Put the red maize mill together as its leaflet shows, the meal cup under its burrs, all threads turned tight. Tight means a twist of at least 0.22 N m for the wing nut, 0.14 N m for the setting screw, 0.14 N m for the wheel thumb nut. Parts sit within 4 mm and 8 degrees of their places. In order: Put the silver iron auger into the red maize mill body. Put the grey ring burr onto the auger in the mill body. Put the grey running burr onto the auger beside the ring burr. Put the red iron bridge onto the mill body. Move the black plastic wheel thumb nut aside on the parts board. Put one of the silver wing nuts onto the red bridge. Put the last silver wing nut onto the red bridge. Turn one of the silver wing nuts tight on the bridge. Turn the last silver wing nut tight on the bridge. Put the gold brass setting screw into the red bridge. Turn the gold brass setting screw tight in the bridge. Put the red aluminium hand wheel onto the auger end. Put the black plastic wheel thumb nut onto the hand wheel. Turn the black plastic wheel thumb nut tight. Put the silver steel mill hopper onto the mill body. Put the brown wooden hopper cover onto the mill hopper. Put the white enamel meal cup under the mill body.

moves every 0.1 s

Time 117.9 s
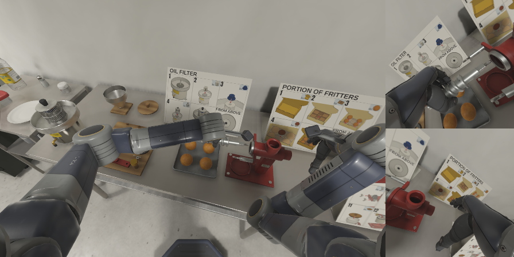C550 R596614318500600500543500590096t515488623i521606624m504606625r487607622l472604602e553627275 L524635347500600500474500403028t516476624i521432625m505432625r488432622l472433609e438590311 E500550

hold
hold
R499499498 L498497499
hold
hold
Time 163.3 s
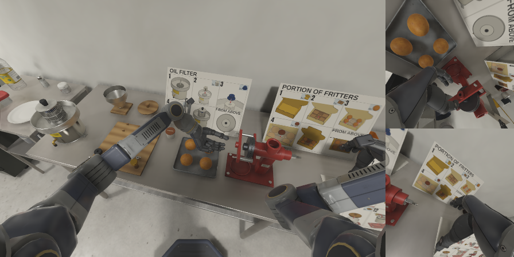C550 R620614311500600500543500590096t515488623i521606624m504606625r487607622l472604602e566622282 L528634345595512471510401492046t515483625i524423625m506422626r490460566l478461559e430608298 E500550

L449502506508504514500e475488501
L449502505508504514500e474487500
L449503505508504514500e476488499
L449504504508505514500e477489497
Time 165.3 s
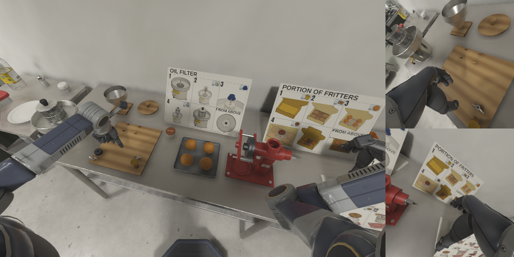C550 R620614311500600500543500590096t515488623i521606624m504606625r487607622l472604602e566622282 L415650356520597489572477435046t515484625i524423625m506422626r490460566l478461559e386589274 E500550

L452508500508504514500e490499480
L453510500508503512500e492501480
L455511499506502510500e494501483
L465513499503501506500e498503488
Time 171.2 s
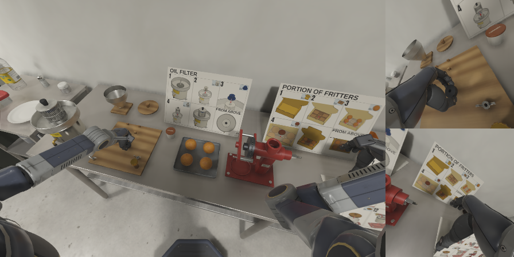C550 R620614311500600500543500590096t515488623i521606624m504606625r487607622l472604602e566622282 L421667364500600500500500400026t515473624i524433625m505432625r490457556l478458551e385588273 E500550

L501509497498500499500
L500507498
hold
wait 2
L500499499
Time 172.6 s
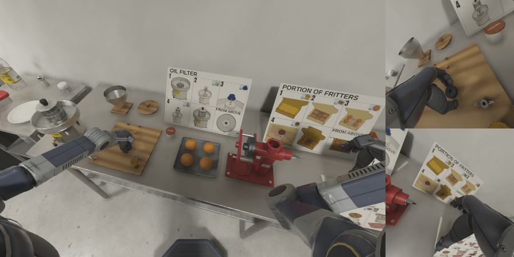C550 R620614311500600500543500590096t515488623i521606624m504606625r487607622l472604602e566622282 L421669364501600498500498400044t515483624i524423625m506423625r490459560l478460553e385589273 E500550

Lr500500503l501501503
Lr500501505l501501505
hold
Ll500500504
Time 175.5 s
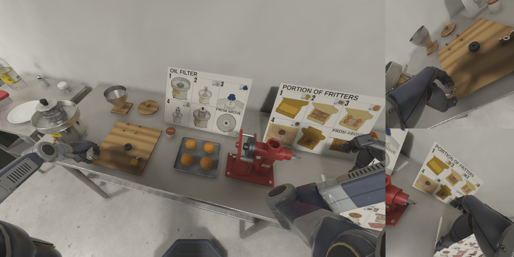C550 R620614311500600500543500590096t515488623i521606624m504606625r487607622l472604602e566622282 L384670349500600500480500402028t515475624i524432626m506432625r490460566l478461559e379588253 E500550

hold
hold
Lt500496500i500505500m500504500
Lt500495500i500506500m500505500
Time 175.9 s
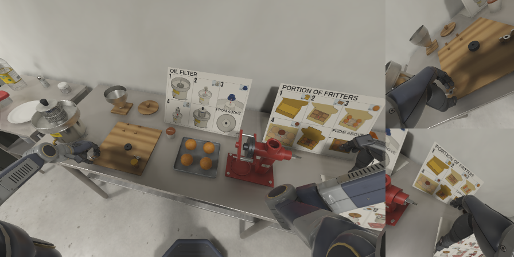C550 R620614311500600500543500590096t515488623i521606624m504606625r487607622l472604602e566622282 L384671349500600500480500402024t515473624i524434626m506434625r490460566l478461559e379589253 E500550

Lt500495500i500507500m500505500
Lt500496500i500507499m500505500
Lt500496500i500507499m500505500
Lt500496500i500506500m500505500
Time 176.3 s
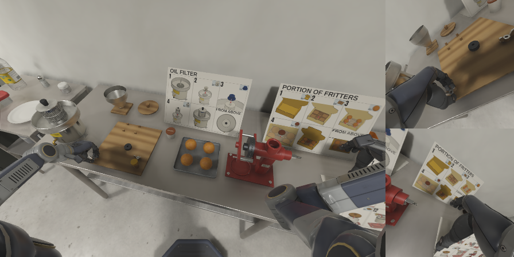C550 R620614311500600500543500590096t515488623i521606624m504606625r487607622l472604602e566622282 L384671349500600500480500402011t515467624i524443625m506440625r490460566l478461559e379589253 E500550

Lt500496500i500504500m500505500
Lt500496500i500505500m500505500
Lt500495499i499503499m500502499
Lt501484494i498507497m499506496r500500498l501500498
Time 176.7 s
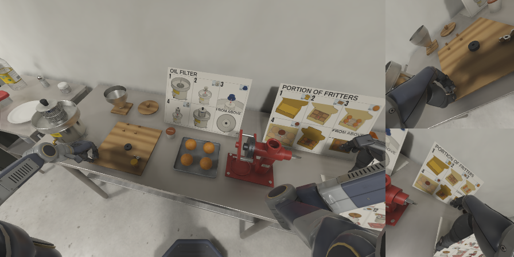C550 R620614311500600500543500590096t515488623i521606624m504606625r487607622l472604602e566622282 L384671349500600500480500402007t515466625i524445626m506443626r490460566l478461559e379589253 E500550

Lt503474489i497511495m499511494r500500497
Lt504473488i497513494m499512493r500500497l501500497
Li497515494m500514494r500500497
Lm500514493r500500497l500500498
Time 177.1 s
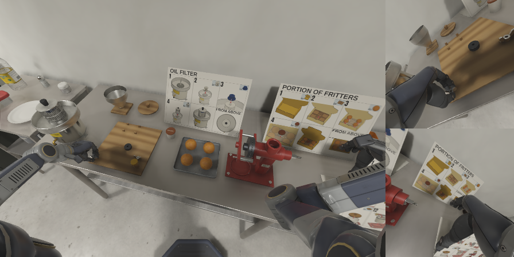C550 R620614311500600500543500590096t515488623i521606624m504606625r487607622l472604602e566622282 L384671349500600500480500402004t515463624i526446625m507443625r490460562l479461556e379589253 E500550

Lr500500497l500500498
Li495513494r500500497l500499498
hold
L501497499r500499498l500499498
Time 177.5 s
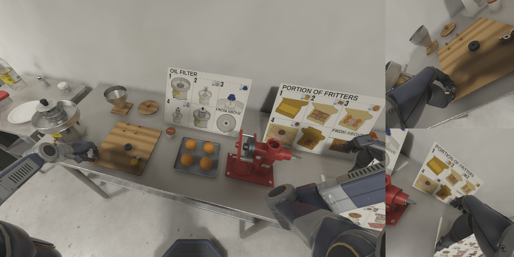C550 R620614311500600500543500590096t515488623i521606624m504606625r487607622l472604602e566622282 L384671349500600500480500402004t514463624i526447625m508443625r490460559l479460554e379589253 E500550

L501485500499500499500
L504471501498498498500
L518466504494494495500t505474488r499499498l500499498
L533468508490492492500e494466524
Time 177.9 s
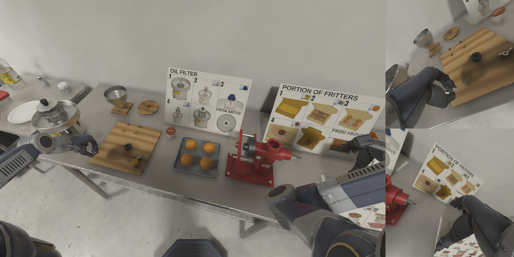C550 R620614312500600500543500590096t515488623i521606624m504606625r487607622l472604602e566622282 L390659350506600493485494401003t514463624i526447625m508443625r490459557l478459551e377581254 E500550

L544474511488491490500e499470533
L549480510487490490500t506475489i495513494m497515492r500498499e503477532
L551484509487489490500e507484533
L551486508487489490500e510488533
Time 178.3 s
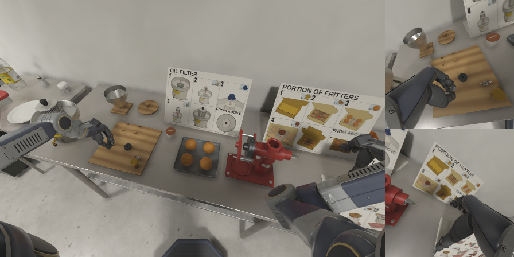C550 R620614311500600500543500590096t515488623i521606624m504606625r487607622l472604602e566622282 L411651354523595477498476403003t516463624i525446625m506444625r490457556l478458551e377570268 E500550

L551488507488489490500e512492532
L552491505488490490500t505474489m500512494e513496529
L552491505488490490500e515499529
L552492504487489490500e517501529
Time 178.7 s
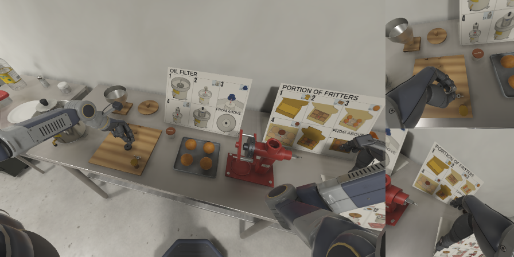C550 R620614311500600500543500590096t515488623i521606624m504606625r487607622l472604602e566622282 L435646356541584465509458410004t516463624i525446625m507444625r490457556l478458551e383568281 E500550

L552493503487489490500e518502527
L552493503488490490500e519503526
L553493502488490489500e519505523
L552493502488489490500e521506523
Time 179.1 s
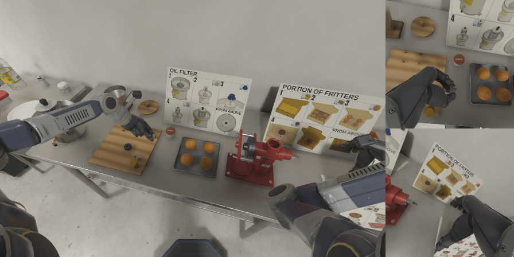C550 R620614311500600500543500590096t515488623i521606624m504606625r487607622l472604602e566622282 L459643357559569458514440422004t516463624i525446625m507444625r490457556l478458551e391569292 E500550

L552493501488490490500e522507522
L552494501488490490500t504474489i495515493m499513493e524509522
L552494501488489490500e523510518
L552493502488489490500e525510518
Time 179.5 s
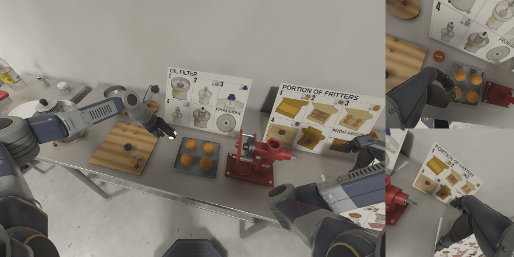C550 R620614311500600500543500590096t515488623i521606624m504606625r487607622l472604602e566622282 L482640358575551457516424437004t516464624i525446625m507444625r490457556l478458551e401572301 E500550

L552494502488490490500e527511517
L553494501488490490500e528512516
L552494501488489490500e528512514
L552495500488489490500e529513512
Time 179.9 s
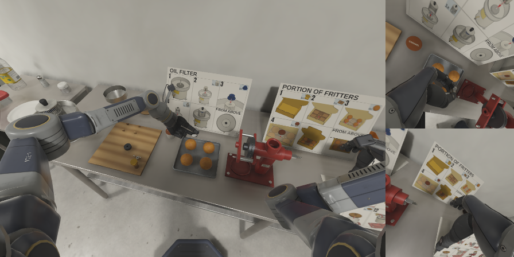C550 R620614311500600500543500590096t515488623i521606624m504606625r487607622l472604602e566622282 L506637359587531462512411455004t516464624i525446625m508444625r490457556l478458551e413577307 E500550

L552494500488490490500e531513511
L552495498488490490500e531514509
L552496496488490490500e531515507
L549497495489490491500e529513505
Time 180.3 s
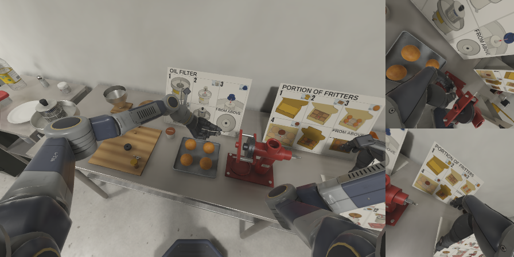C550 R620614311500600500543500590096t515488623i521606624m504606625r487607622l472604602e566622282 L530634359595511472503403474004t516464624i525446625m508444625r490457556l478458551e426583311 E500550

L539499494493493494500e523508503
L527499494497497497500
L513499496
L503498497500499499500
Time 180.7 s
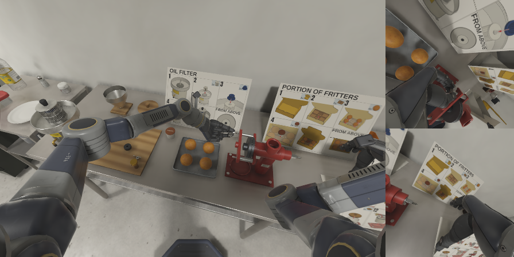C550 R620614311500600500543500590096t515488623i521606624m504606625r487607622l472604602e565622282 L540634358597505476500402479004t516464624i525446625m508444625r490457556l478458551e433585313 E500550

hold
hold
L498500499
hold
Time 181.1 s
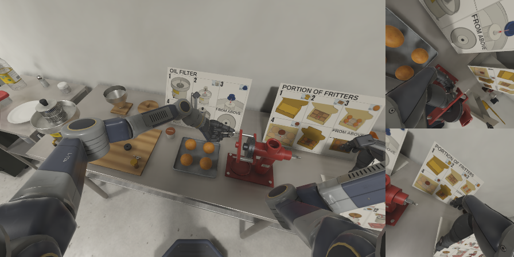C550 R620614311500600500543500590096t515488623i521606624m504606625r487607622l472604602e566622282 L540634357597505477500402479004t516464624i525446625m508444625r490457556l478458551e433585312 E500550

L500500500500502501500
L501500500500505501500
L503499499501505501500
L505500497501503500500
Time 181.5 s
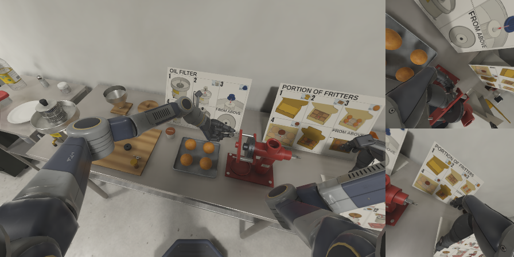C550 R620614311500600500543500590096t515488623i521606624m504606625r487607622l472604602e566622282 L541634357596506471500402478004t516464624i525446625m508444625r490457556l478458551e436585313 E500550

L508499496500502500500
L509499496
L507500497512500497500
L503500498532500492500e478515490
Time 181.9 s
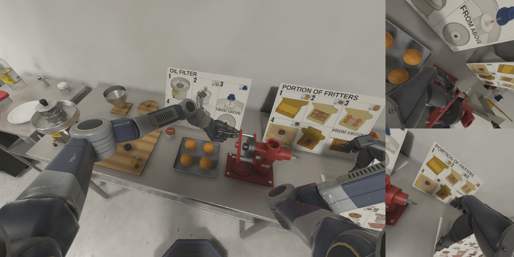C550 R620614311500600500543500590096t515488623i521606624m504606625r487607622l472604602e565622282 L544634357595507471496406466004t517465624i524446625m507445625r490457556l478458551e437586313 E500550

L500499498535500491500t502473488i496513494
L500499499519499495500
L500499499
L500499499501500500500
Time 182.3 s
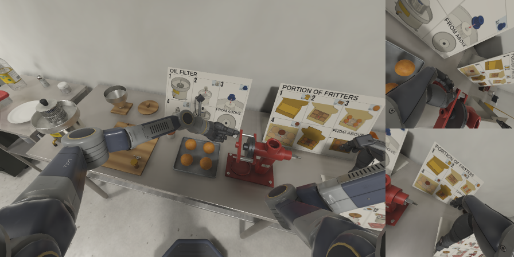C550 R620614311500600500543500590096t515488623i521606624m504606625r487607622l472604602e566622282 L545634356596508473491418443004t518464624i523445625m507445625r490457556l478458551e431591310 E500550

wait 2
Lt500486495i499508497m499506497
Lt500501500i500501500m500501500
Lt500502500i500498500m500498500
Lt500502500i500497500m500497500
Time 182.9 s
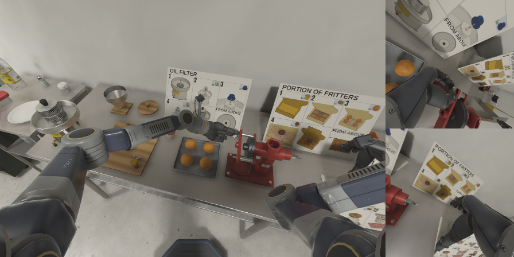C550 R620614311500600500543500590096t515488623i521606624m504606625r487607622l472604602e566622282 L545634356596508473491418443008t518467624i524443626m507444625r490457556l478458551e431591309 E500550

Lt500503500i500496500m500496500
Lt499503500i500495500m500494500r500501502l500501501
Lt498502500r500503503l501502505
Lt498500500r500502506l500501504
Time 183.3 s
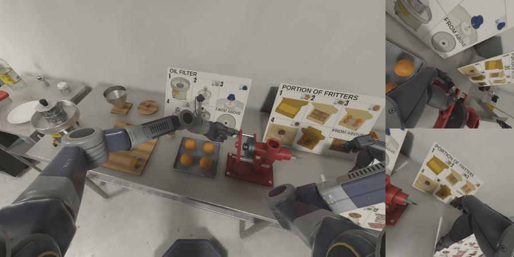C550 R620614311500600500543500590096t515488623i521606624m504606625r487607622l472604602e566622282 L545634356596508473491418443017t516469624i524438626m507438625r490459558l478460554e431591309 E500550

Lm499500500r500501504l501502504
L499499499m499500500l500501504
Lr500500502l501501504
Lr500500502
